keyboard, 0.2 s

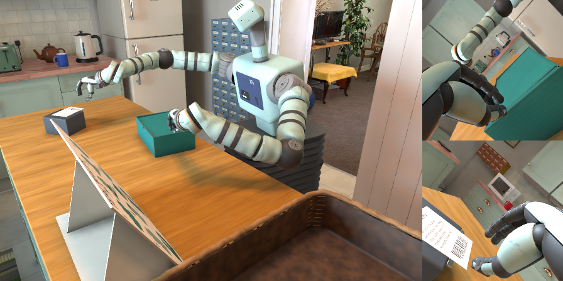R -551 385 1323, -46 88 11, -81 -46 36, 30, tips 13 18 105, 17 60 105, 3 60 106. L -130 413 1005, -28 85 46, 44 53 -72, 1, tips 13 -34 104, 18 -49 105, 3 -47 105. Base. Camera 522, -1 41 91, 100 1 0

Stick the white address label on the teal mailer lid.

R> d1 f13 i2 j7 L> z2 index 0 1 1
